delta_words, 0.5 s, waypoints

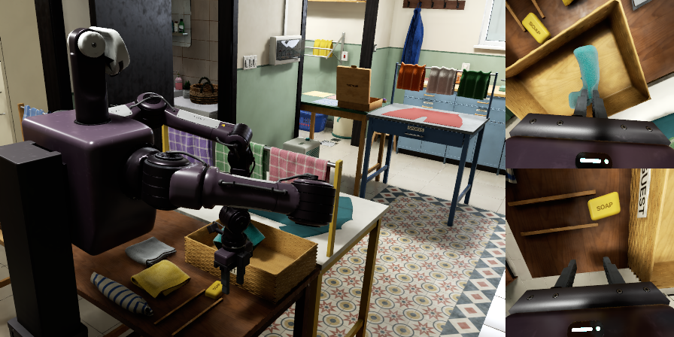R -32 739 1075, 0 100 1, 62 0 78, 50. L -26 671 1367, -1 100 0, -34 -1 94, 9. Base. Camera 839, 1 34 94, 100 -3 0

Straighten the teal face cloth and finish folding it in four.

R up 5 away 1 tipaway 0 L up 5 away 1 tipaway 0 close 3 B500500500
